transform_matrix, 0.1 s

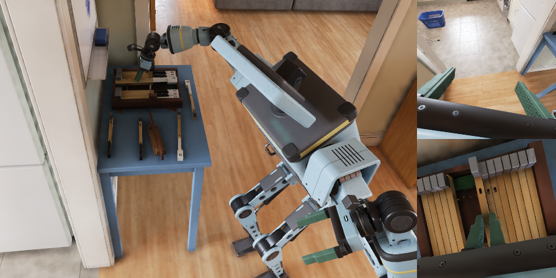R 416 -758 70, 36 -11 -93, -28 -96 0, 11. L 345 412 352, 76 -31 -57, -51 -83 -23, 110. Base. Camera 802 710 1095, -35 -64 -68, -91 42 8
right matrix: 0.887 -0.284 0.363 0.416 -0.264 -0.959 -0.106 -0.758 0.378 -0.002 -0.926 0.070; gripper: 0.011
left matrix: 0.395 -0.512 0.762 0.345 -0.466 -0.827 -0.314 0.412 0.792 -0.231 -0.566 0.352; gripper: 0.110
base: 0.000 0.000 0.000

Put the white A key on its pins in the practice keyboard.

right matrix: 0.888 -0.285 0.362 0.416 -0.264 -0.959 -0.106 -0.758 0.377 -0.001 -0.926 0.065; gripper: 0.000
left matrix: 0.396 -0.512 0.762 0.345 -0.466 -0.827 -0.314 0.413 0.792 -0.231 -0.566 0.352
